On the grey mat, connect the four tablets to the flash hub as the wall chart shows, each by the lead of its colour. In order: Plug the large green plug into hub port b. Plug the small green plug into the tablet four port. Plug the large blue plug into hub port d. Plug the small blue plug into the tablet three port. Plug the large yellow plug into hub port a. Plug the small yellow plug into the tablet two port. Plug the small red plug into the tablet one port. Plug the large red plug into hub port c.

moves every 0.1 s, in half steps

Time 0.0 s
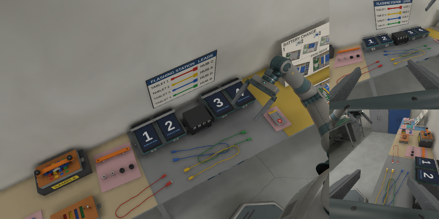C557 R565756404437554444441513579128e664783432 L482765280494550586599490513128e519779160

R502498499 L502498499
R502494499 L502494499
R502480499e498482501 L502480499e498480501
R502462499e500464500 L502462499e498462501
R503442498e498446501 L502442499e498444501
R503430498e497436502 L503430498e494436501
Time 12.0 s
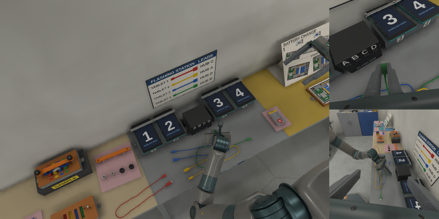C557 R618721428421554470473513595128e716753426 L537824414501577564600499500015e511812300

L430502490499448503500e370400531
L432506498498450501500e336356556
L436512505499452498500e355350572
L445516513499462498500e401380569
L459516521499472498500e450426554
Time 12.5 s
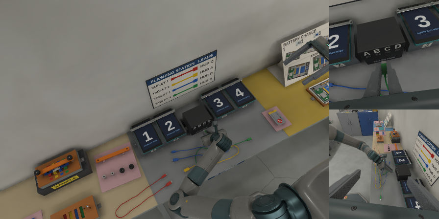C557 R618721428421554470473513595128e716753425 L523826414476577560593500536015e487790310

L474510522e483466535
hold
hold
hold
hold
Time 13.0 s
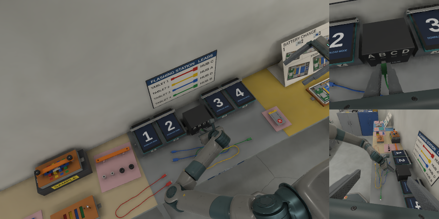C557 R618721428421554470473513595128e717752426 L520827417473577557590500543015e484786314

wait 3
L498498501
L497498506
L494498510
L494498513
L493498511
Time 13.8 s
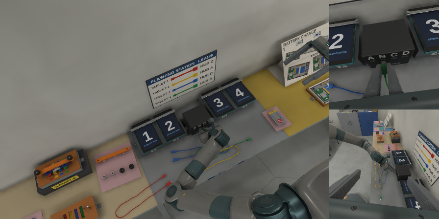C557 R618721428421554470473513595128e716752425 L520827419473577557591500542015e485785315

L493498511
L493498511
L494498513
L492498514
L489498518
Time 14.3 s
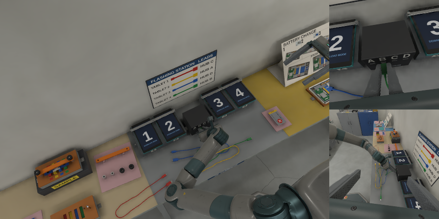C557 R618721428421554470473513595128e716752426 L519827421473578557591500542015e485785316

L489498518
L489498518
hold
L493498508503500501500
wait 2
L497498502
